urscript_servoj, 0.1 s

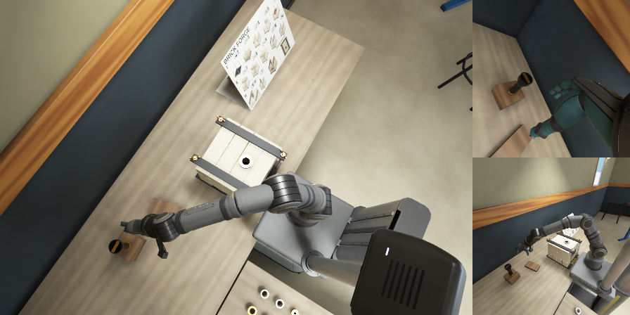R joints -29 25 16 84 -35 34 37, 500 356 259, 10 1 -100, 89 44 9, 72, tips 13 -3 105, 18 82 106, 4 82 105. Torso joints 581. Base. Camera 219 234 1243, 14 -23 -96, -86 -51 0
servoj([-0.5105, 0.4423, 0.2823, 1.4728, -0.6032, 0.5976, 0.6514])
rq_move(26)
set_thumb([0.013, -0.003, 0.105])
set_index([0.018, 0.082, 0.106])
set_middle([0.004, 0.082, 0.105])
set_torso([0.581])
set_base([0.000, 0.000, 0.0000])

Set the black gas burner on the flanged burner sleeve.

servoj([-0.4353, 0.6752, 0.4322, 1.2057, -0.5158, 0.5637, 0.3243])
rq_move(25)
set_index([0.018, 0.083, 0.105])
set_base([0.000, 0.000, -0.0001])
